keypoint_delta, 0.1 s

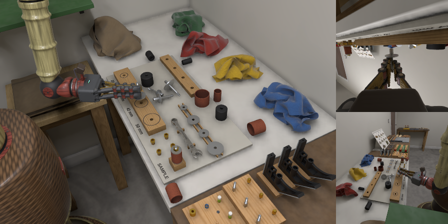R -151 611 752, 100 6 -7, 7 0 100, 6. Base. Camera 705, -5 69 72, 100 7 0

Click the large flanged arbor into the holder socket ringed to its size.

R500505500501500507500500494 B500500500
